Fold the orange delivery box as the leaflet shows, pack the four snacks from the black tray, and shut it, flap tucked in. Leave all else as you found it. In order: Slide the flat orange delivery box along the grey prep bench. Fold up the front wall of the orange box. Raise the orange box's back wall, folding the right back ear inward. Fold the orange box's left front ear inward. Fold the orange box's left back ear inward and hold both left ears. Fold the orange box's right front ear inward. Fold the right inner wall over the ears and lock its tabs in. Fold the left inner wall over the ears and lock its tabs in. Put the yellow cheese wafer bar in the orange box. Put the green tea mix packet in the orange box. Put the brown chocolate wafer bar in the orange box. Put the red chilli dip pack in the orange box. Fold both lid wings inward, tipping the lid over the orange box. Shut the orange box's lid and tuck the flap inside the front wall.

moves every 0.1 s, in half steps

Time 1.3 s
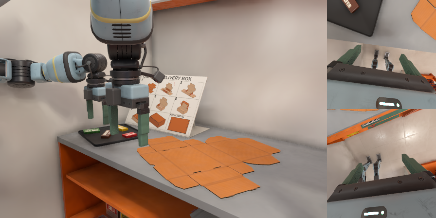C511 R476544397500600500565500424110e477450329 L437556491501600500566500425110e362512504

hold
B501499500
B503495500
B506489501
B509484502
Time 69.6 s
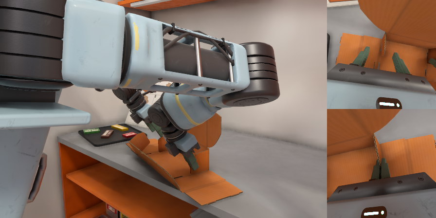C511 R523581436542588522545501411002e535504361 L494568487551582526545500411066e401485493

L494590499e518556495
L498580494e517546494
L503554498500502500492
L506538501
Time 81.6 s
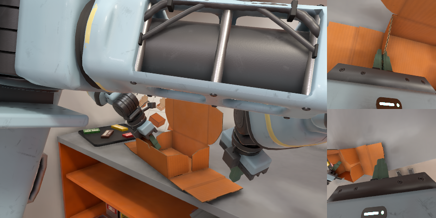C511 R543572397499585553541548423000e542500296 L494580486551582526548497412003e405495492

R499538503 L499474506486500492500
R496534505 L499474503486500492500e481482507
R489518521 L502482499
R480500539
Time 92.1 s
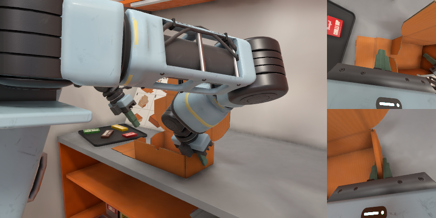C511 R531581444540582541571501429009e536503359 L473563500553584512561472426000e373487496

L445526563465496508500
L444530561463496509500
R500498500501500502500 L450528555468498509500
R502500499504500507500 L468534532480498506500
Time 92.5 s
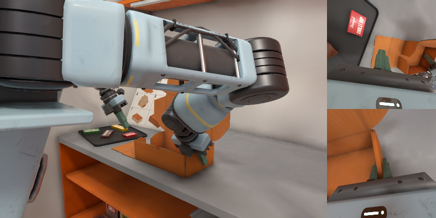C511 R531581445540582541571501429009e537503358 L462568513549587494564459435000e366493496

R502498496510500512500 L491536508
R504498495514500515500 L501536497
R502498496514500515500 L504532495
R500498500509500511500 L515520483
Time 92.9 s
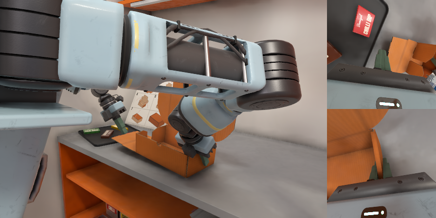C511 R532580444532582548570514430009e539504352 L459576515547587489565456438000e368497496

L530500472e523492502
R500500500 L530468469499502498500e515478502
L527440476
R497500502501498497500 L527432471495500496500
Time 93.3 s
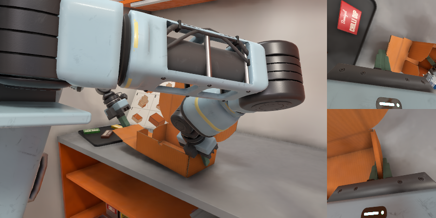C511 R533581444531582549570515430009e540504351 L465570509548587488565456438000e370493496

R495500503498498497500 L532434465492500495510
R493500504495498496500 L543442459491500494506
R496500505493498493500 L552452451492500491513e527482502
R495500503492498491500 L554472447
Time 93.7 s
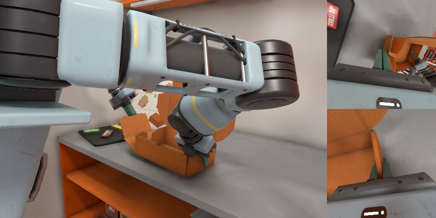C511 R532581444535582545570509429009e538504354 L474558501553584484563449441008e373489497

R495498503495500492500e492490521 L554486447499502498528
R496500505496500493500 L548500453502502503500
R498500504497500495500 L542508457507500507527
R499500503498500497500 L538514462511500510500
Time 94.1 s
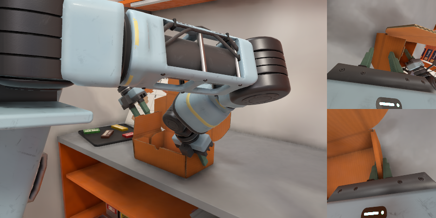C511 R531581445539582542571502429009e537503358 L485557491551585485563452440050e384486496

R502500499496500498500 L534516467511500510500
R500500500 L520510480
L506502494501500502500
hold
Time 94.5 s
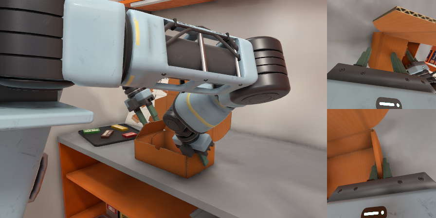C511 R532581444539582541571501430009e537502358 L489559486547588490566458438055e391484495

hold
L507510484507498500505e518484495
L511522469514494500515
L515528467518494498500
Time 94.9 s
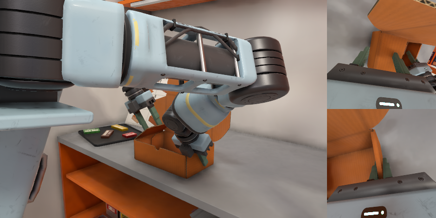C511 R532581445539582541571501430009e537503358 L491561483547588496567462437070e395482494

L516534476518494495496
R498500501500502500500 L512542485520494494500
L505546492521494496489
L499546498525494498500
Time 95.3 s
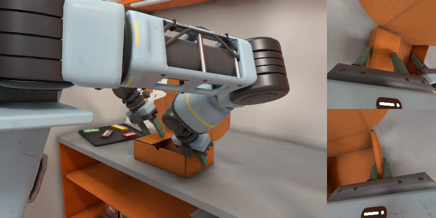C511 R532581444540582541571500430009e537503358 L493569480549586512569469435057e402484493

L496546500528494499486
L494542506530496502500e530528491
L495538503527498505490e533522489
L494524506519498504500e521514492
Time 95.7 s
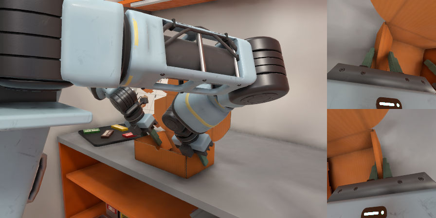C511 R532581444540582541571501429009e537503358 L492576481547582532572485432037e407489491

L495514503510500505490
L494504506507500507490
L493496504506500510483e506498498
L491490508509500511500
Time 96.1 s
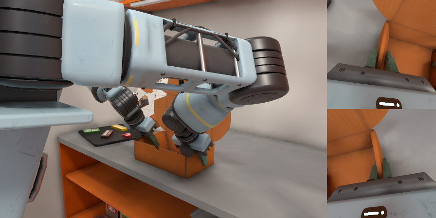C511 R532581444540582541571501429009e537503358 L491577482544581538573493432025e410489490

L488486510509500511490
L491486508507500507490
L494492506502500503490
L496496505502500503490
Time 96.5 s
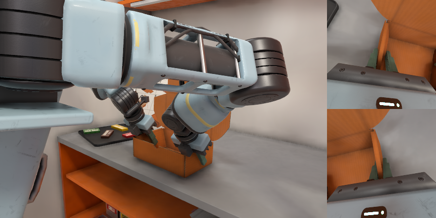C511 R531581445538582542571503430009e537503358 L489574483540582541573499432021e410488490

hold
hold
hold
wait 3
L498498504499500498500
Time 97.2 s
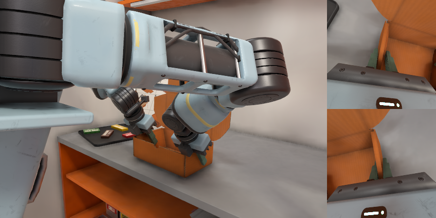C511 R531581445538582543571503430009e537503358 L489574483540582541573499432021e410487490

L498498504497500495500
L499498503494500494490
L500498500494500494491
L500498500493500493492
